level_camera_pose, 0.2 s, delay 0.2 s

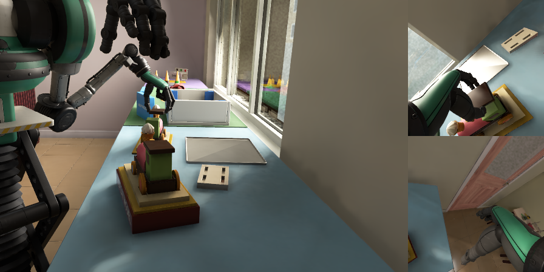R -102 4 460, 0 100 0, 78 0 -62, 96, tips 15 -12 123, 21 106 124, 4 106 125, -13 107 122, -28 104 102. L -157 225 1147, 1 100 0, -100 1 4, 50, tips 15 -13 124, 24 -78 125, 7 -78 126, -10 -42 58, -22 -41 52. Base. Camera 1198, 1 27 96, 100 -5 0
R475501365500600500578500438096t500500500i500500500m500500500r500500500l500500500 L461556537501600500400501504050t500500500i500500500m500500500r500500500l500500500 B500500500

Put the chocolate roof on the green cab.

L456559538500600499400499496035t500494499i499503499m500503499
